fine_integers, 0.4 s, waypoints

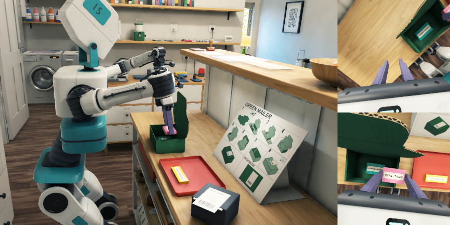R 430 -51 922, 17 -1 -98, -1 -100 1, 79. L 451 268 987, 7 -5 -100, -59 -81 0, 38. Base. Camera 131 -1316 1400, 22 93 -29, 98 -22 3
42961,-5139,92165,31195,-136,2711,7903,45100,26769,98687,29584,-9651,1294,3793,0,0,0

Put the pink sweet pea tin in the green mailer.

43228,3995,92533,31279,-148,2815,6803,45058,26707,98613,29573,-9631,1281,3793,-4,-2,-1
